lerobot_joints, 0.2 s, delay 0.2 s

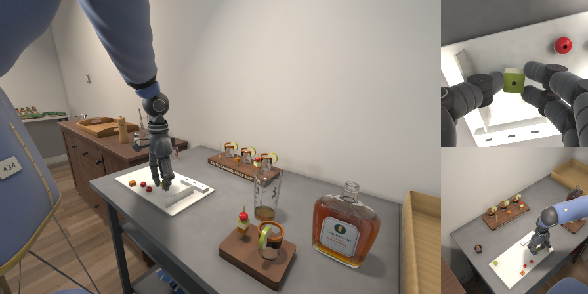R joints 128 28 -111 131 -66 23 86, 548 -56 65, 1 1 -100, -26 96 1, 18, tips 0 -22 176, 15 19 178, -15 19 178. Torso joints 448. Base. Camera 529 -701 401, 31 90 -32, 95 -32 1
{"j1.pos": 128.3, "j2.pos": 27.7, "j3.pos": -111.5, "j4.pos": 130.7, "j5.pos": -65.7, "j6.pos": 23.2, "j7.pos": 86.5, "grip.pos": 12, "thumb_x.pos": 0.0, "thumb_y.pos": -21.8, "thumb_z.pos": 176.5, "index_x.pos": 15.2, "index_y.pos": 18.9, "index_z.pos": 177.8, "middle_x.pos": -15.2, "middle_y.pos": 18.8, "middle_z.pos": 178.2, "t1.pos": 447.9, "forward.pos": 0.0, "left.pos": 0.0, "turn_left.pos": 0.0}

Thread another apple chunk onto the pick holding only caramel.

{"j1.pos": 128.8, "j2.pos": 22.8, "j3.pos": -113.2, "j4.pos": 117.6, "j5.pos": -67.2, "j6.pos": 27.6, "j7.pos": 75.1, "grip.pos": 2, "thumb_x.pos": 0.0, "thumb_y.pos": -15.5, "thumb_z.pos": 174.4, "index_x.pos": 15.2, "index_y.pos": 14.9, "index_z.pos": 176.3, "middle_x.pos": -15.2, "middle_y.pos": 14.1, "middle_z.pos": 177.1, "t1.pos": 448.0, "forward.pos": 0.0, "left.pos": -0.1, "turn_left.pos": 0.0}
